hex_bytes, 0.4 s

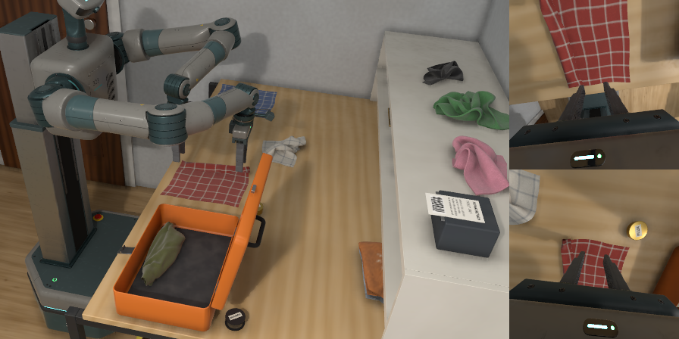R 15 970 1423, -1 100 0, -18 0 -98, 46. L -203 971 1464, 0 100 0, -18 0 -98, 46. Base. Camera 1068, 4 57 82, 100 -6 0

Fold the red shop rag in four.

8177D18AA800800800AA37FA7D18A0800800800AC2800800800
